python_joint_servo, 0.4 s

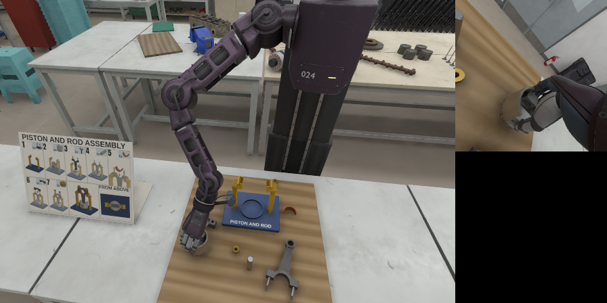R joints 47 47 -101 85 4 -46 90, 458 -260 66, -1 -17 -99, 100 -4 0, 59, tips 14 6 105, 17 77 106, 3 77 105, -11 75 102, -24 75 92. Torso joints 883. Base. Camera 792 -52 789, -70 -22 -68, -30 95 0
arm.servo_j([0.815, 0.824, -1.763, 1.475, 0.067, -0.799, 1.579])
arm.gripper.move(0.059)
arm.move_thumb(0.014, 0.006, 0.105)
arm.move_index(0.017, 0.077, 0.106)
arm.move_middle(0.003, 0.077, 0.105)
arm.move_ring(-0.011, 0.075, 0.102)
arm.move_little(-0.024, 0.075, 0.092)
torso.move(0.883)
base.move(0.000, 0.000, 0.000)

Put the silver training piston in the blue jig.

arm.servo_j([0.845, 0.864, -1.757, 1.556, 0.100, -0.841, 1.545])
arm.gripper.move(0.044)
arm.move_thumb(0.014, 0.041, 0.097)
arm.move_index(0.017, 0.059, 0.106)
arm.move_middle(0.003, 0.062, 0.103)
arm.move_ring(-0.010, 0.070, 0.102)
arm.move_little(-0.023, 0.075, 0.091)
